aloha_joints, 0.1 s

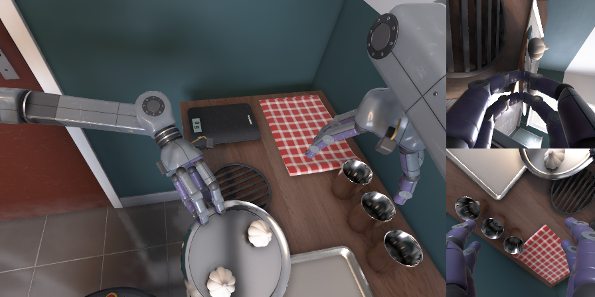R joints 99 60 -89 101 96 -97 -49, 655 -321 1073, 0 0 -100, 0 100 0, 151, tips 22 -87 176, 22 87 176, -22 87 176, -22 -87 176. L joints 49 43 -75 97 -55 56 -84, 463 -108 931, -31 -85 -44, -15 -41 90, 0, tips 22 9 176, 22 -7 175, -22 -7 174, -22 9 176. Torso joints 639. Camera 251 -248 1478, 54 31 -78, 56 -83 6
[0.863, 0.759, -1.306, 1.701, -0.963, 0.983, -1.474, 0.00, 0.022, 0.009, 0.176, 0.022, -0.007, 0.175, -0.022, -0.007, 0.174, -0.022, 0.009, 0.176, 1.722, 1.043, -1.555, 1.754, 1.673, -1.701, -0.852, 1.00, 0.022, -0.087, 0.176, 0.022, 0.087, 0.176, -0.022, 0.087, 0.176, -0.022, -0.087, 0.176, 0.639]

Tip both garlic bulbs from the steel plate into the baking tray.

[0.921, 0.764, -1.331, 1.730, -1.004, 0.979, -1.398, 0.00, 0.022, -0.022, 0.156, 0.022, 0.029, 0.153, -0.022, 0.028, 0.153, -0.022, -0.034, 0.145, 1.723, 1.042, -1.555, 1.754, 1.674, -1.702, -0.852, 1.00, 0.022, -0.087, 0.176, 0.022, 0.087, 0.176, -0.022, 0.087, 0.176, -0.022, -0.087, 0.176, 0.638]
